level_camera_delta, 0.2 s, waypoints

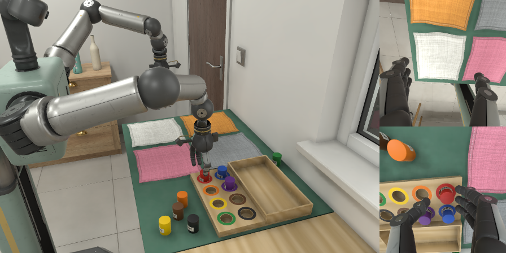R 33 630 894, 0 100 1, -27 -1 96, 51, tips 0 -35 145, 23 33 147, 0 33 147, -23 33 146. L -143 495 1333, 0 100 0, 27 0 -96, 126, tips 0 76 145, 23 -74 147, 0 -74 147, -23 -74 147. Base. Camera 721, -1 46 89, 100 2 0

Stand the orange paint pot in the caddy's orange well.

R475493462500479501503t500498500i500502500m500502500r500502500 L500500499500500500500 B501500500
